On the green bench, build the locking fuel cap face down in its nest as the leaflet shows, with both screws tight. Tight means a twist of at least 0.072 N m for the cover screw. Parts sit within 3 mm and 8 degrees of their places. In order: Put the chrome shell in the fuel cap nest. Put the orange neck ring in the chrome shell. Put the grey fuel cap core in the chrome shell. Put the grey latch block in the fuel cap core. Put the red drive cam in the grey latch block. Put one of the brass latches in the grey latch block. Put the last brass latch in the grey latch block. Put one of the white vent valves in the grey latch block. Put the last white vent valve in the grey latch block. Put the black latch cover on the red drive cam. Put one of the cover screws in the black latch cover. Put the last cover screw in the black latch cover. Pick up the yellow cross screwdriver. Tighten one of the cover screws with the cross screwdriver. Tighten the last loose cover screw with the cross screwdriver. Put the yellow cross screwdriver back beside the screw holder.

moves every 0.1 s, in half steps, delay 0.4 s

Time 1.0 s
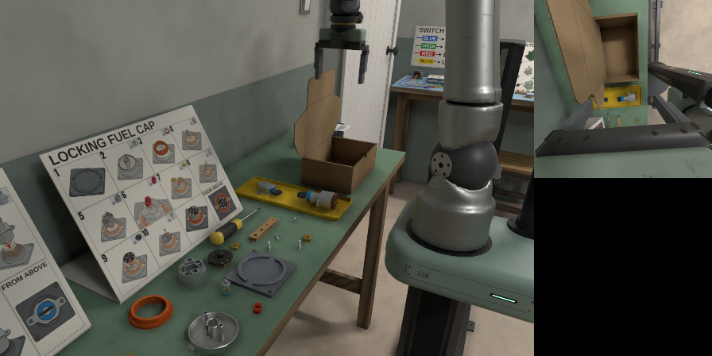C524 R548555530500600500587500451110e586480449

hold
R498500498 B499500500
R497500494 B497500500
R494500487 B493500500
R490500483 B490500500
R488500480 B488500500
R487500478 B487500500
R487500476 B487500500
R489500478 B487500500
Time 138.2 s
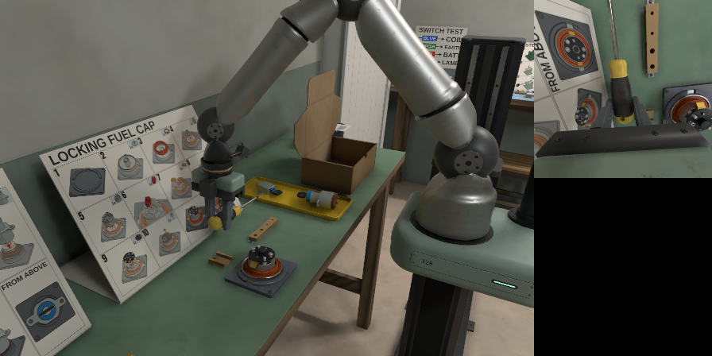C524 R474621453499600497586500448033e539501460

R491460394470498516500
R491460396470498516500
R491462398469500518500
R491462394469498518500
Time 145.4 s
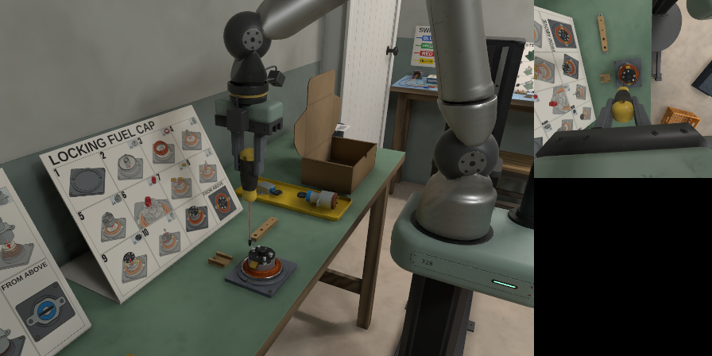C524 R493577426500600501587501451031e573482444

R500506500
R500504500
R500504500
hold
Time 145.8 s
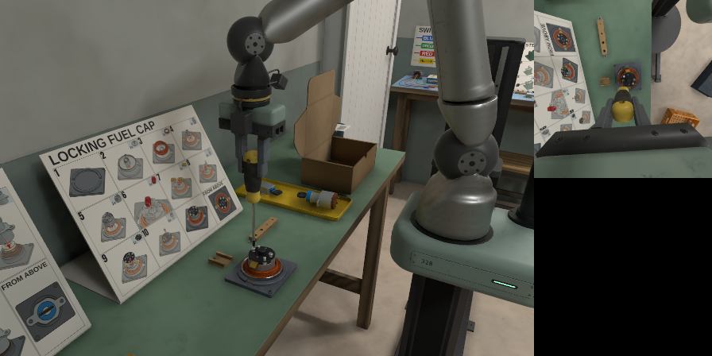C524 R494579427501600501587500451031e573482445

hold
R500504500500546500500
R500504502500592500500
R500502502500608500500
R500502502500610500500
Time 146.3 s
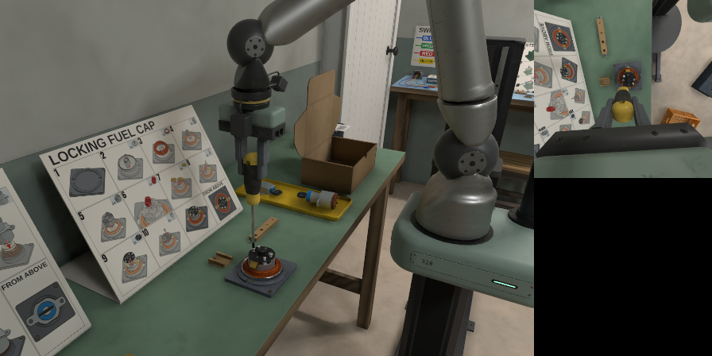C524 R494579427501600501587500451031e573482445

R500502500500610500500
R500502500500610500500
R500502502500610500500
R500502502500610500500
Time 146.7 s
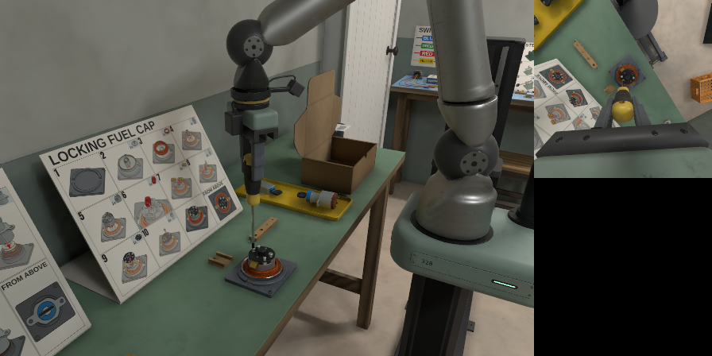C524 R494580427501600500539500408031e573482444

R500502502500610500500
R502502500502610500500
R502502500502610500500e502500502
R502502502500610500500
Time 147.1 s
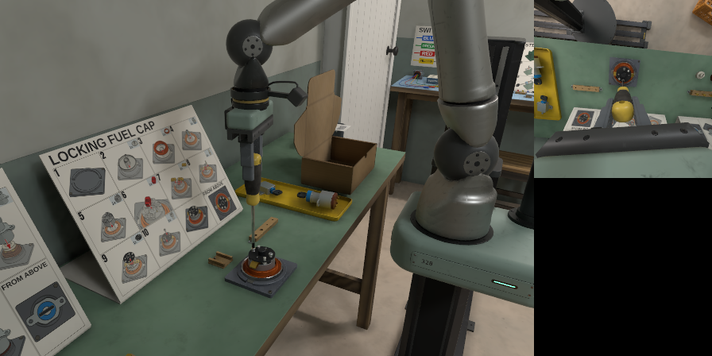C524 R494580428501600499458500409031e573482442

R500502502500610500500
R500502500500610500500
R502502500502610500500
R502502500500602500500
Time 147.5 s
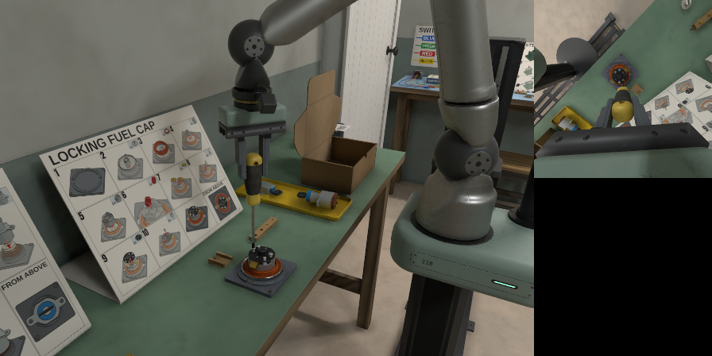C524 R494580428500600499404500470031e574482441

R500502500500562498500
R500502500500522498500
hold
hold
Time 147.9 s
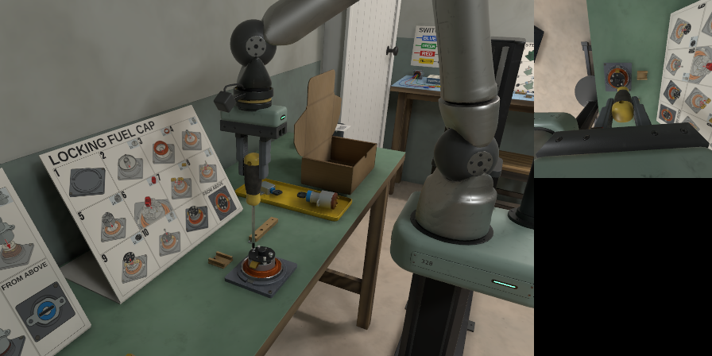C524 R494580428499600498409500542031e575482441

R500496500500494500500
R500492500500484500500
R500492500500446500500
R498496500500408500500
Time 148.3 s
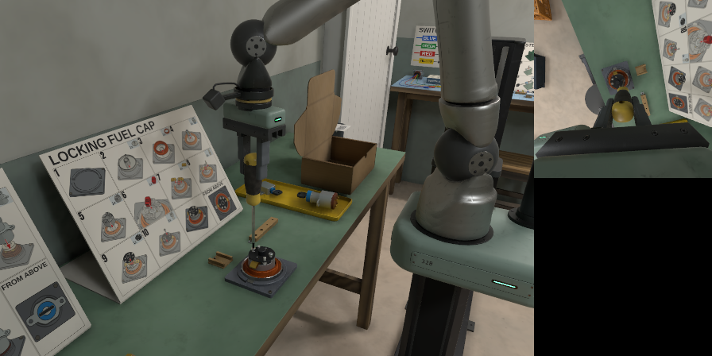C524 R494580428499600499425500566031e575482440

R498498500500392500500
R498500500500390500500
R500500500500390500500
R500500500500388500500
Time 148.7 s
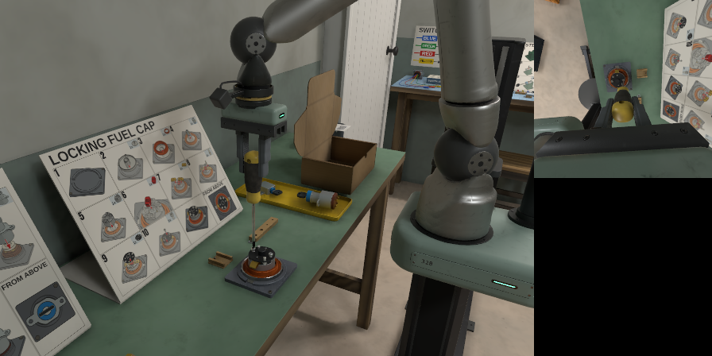C524 R494579428500600498409500542031e576481440

R500500500500388500500
R498500498500388500500e495502511
R498500500500388500500
R500500502500390500500
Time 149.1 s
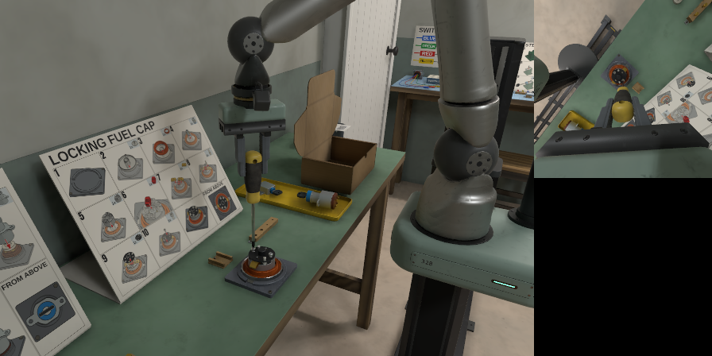C524 R494579428501600499408500460031e575482441

R500498498500390500500
R500498498500388500500
R500500498500388500500
R500500498500388500500
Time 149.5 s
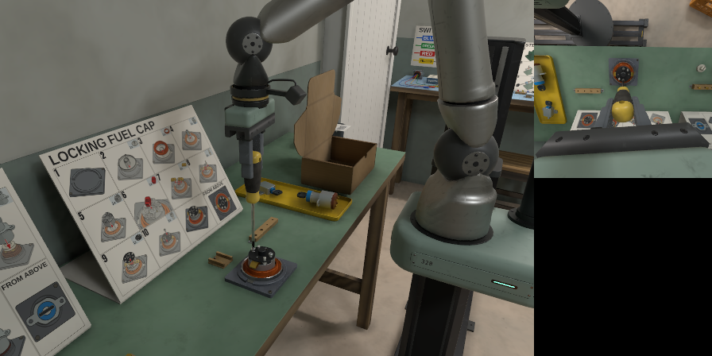C524 R494579428501600500470500405031e574482443

R500500498500388500500
R500500500500390500500
R502500500500388500500
R502500500500388500500
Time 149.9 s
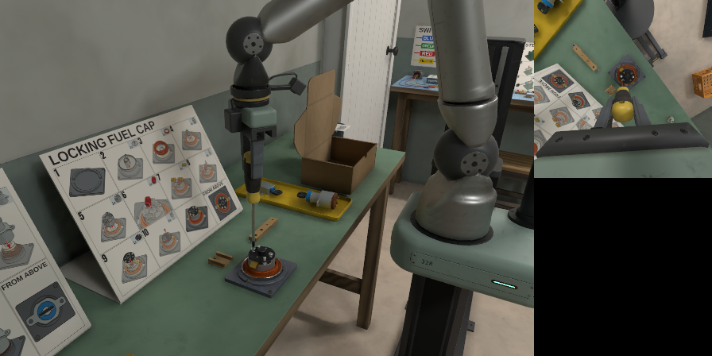C524 R494578427501600501552500414031e574482443

R502500500500390502500e503498510
R500500500500390502500
R502498502500388500500
R502500500500396500500
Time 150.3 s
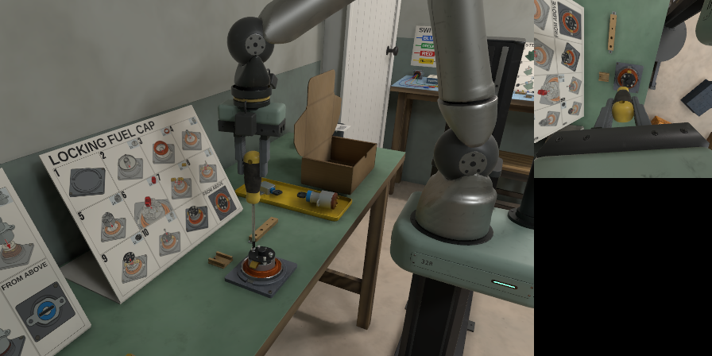C524 R494579427501600501596500472031e574482444

R500506500500436500500
R500510500500484500500
R498506500500542500500
R500502500500586500500
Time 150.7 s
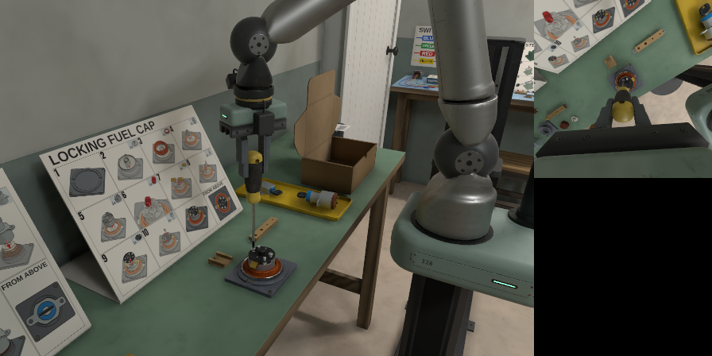C524 R494579427499600501579500562031e574482446

R498502500500604500500
R500502500500608500500
R498502500500608500500
R498502500500608500500
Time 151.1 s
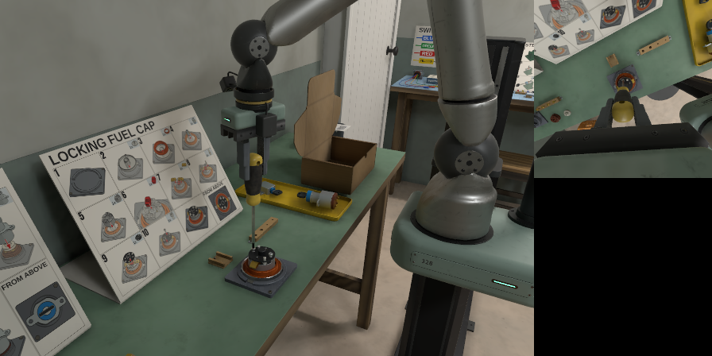C524 R494580427499600501582500558031e574482446

R498502500500608500500
R500502500500608500500
R500502500500608500500e498502502
R500502500500608500500
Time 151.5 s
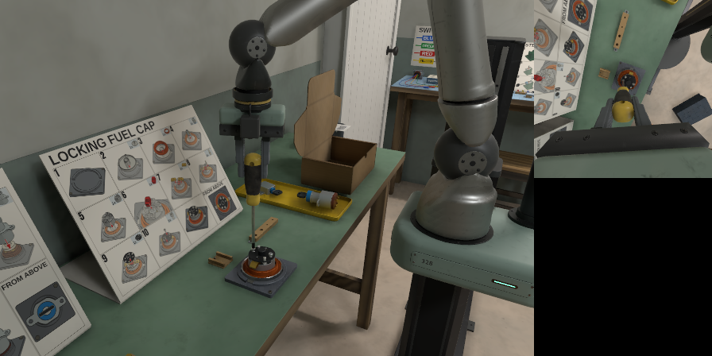C524 R494580427500600501600500490031e574482444

R500502502500608500500
R500502502500608500500
R500502502500606500500
R500502502500608500500
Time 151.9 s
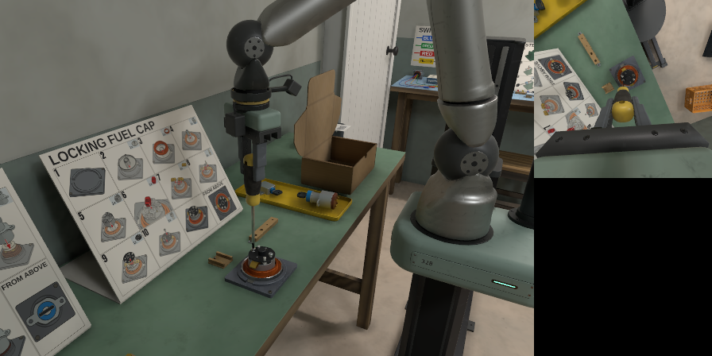C524 R494580427501600501552501415031e573482443

R502502500500608500500
R502502500500608500500
R502502500500606500500
R500502502500606500500
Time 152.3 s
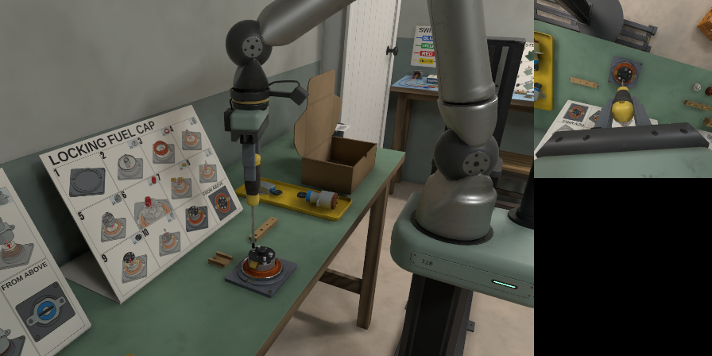C524 R494580427501600500473500404031e573482442

R502502500500608500500
R502502500500608500500
R502502500500608500500
R500502500500608500500
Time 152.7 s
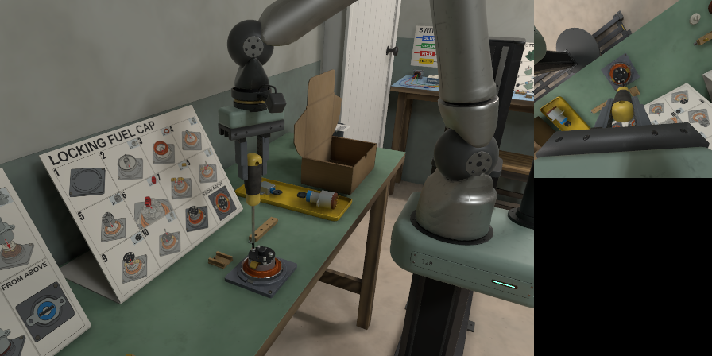C524 R494580428501600499412500453031e574482441

R500502500500608500500e500500502
R500502500500600500500
R500502500498562500500
R500502500500522500500
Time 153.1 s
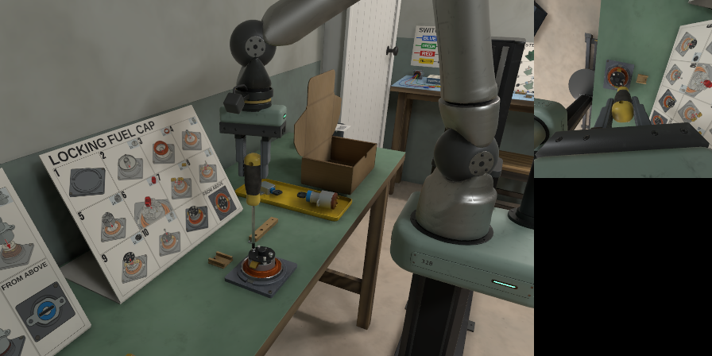C524 R494580428499600498406500533031e575482440

hold
hold
R500496500500494500500
R500492500500484500500
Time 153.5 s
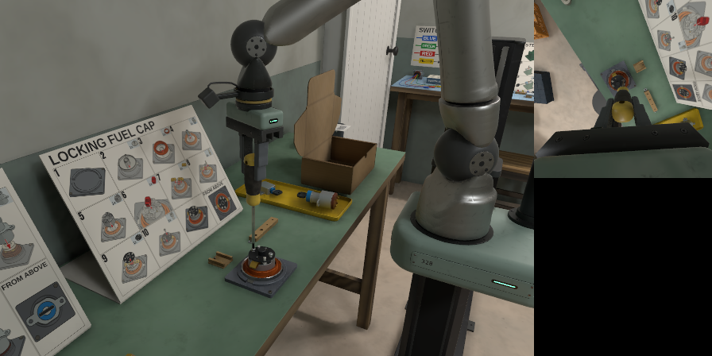C524 R494580428499600499440500580031e575482440

R500492500500446500500
R500496500500408500500
R498498500500392500500
R498500502500390500500
